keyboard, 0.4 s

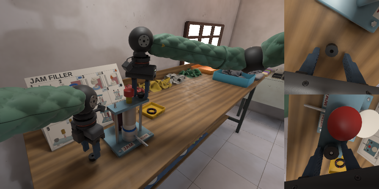R -2 242 530, 1 100 0, -94 1 34, 39. L -174 399 375, 0 100 0, 83 0 -55, 50. Base. Camera 443, 1 42 91, 100 -2 0

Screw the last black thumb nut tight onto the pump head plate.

R> q49
